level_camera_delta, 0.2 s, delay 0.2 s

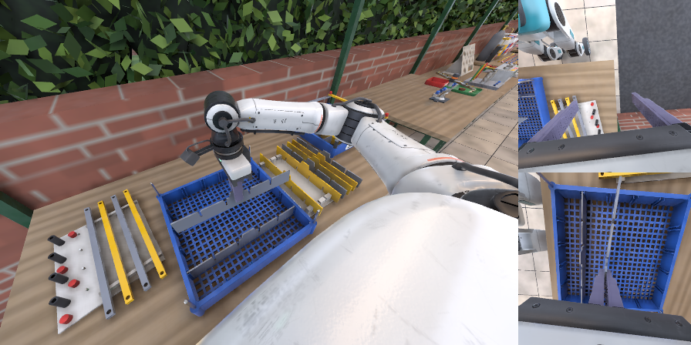R -62 403 316, 3 100 2, -49 0 87, 3. L -464 260 -93, 0 100 0, -78 0 -62, 128. Base. Head -38 44. Camera 559, 0 70 72, 100 0 0

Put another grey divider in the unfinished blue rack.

R490537492499491501497 L500500500 B500500500
